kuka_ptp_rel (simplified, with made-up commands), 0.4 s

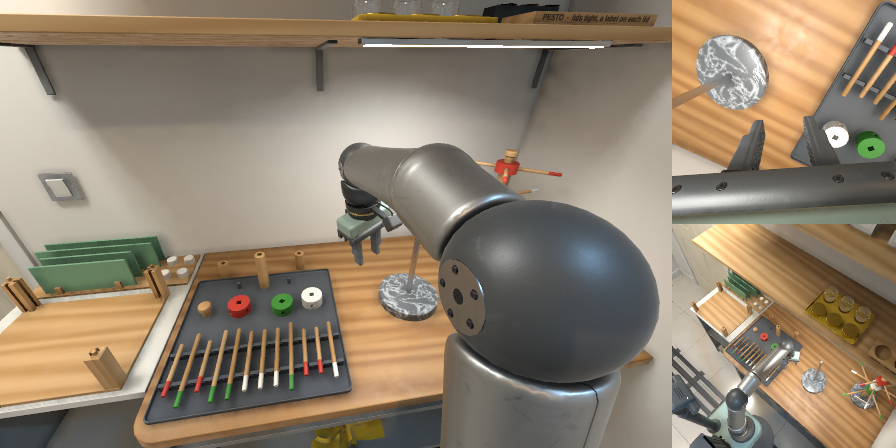R joints -4 7 -1 96 -9 71 -23, 510 -10 225, 12 -15 -98, -46 87 -19, 40. Torso joints 424. Base. Head -9 30. Camera 21 136 600, 85 -13 -51, -15 -99 0

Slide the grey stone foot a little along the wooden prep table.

PTP_REL {A1 -0.93, A2 -1.58, A3 1.67, A4 11.27, A5 -12.58, A6 -13.91, A7 -17.56}
